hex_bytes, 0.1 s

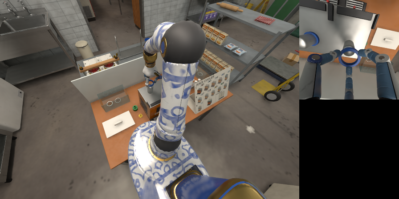R 3 551 504, 0 100 1, -99 0 -17, 50, tips 0 -32 146, 29 17 146, -29 17 146. Base. Camera 878, 0 84 55, 100 0 0

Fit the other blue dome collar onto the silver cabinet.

7FB7F782180D801800BFE800800800800800800800800800800800800
